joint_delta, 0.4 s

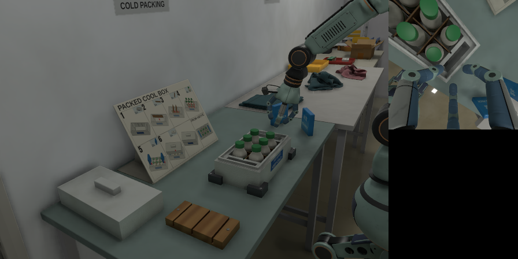R joints 2 -16 135 -2 32 74, 330 -19 154, 30 -4 -95, 24 -97 11, 44, tips 0 -30 146, 26 15 147, -26 15 147. Torso joints 147. Base. Camera -36 1012 566, 55 -75 -38, -82 -57 -6

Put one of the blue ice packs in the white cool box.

R639511489557516498501t500499500i500500500m500500500
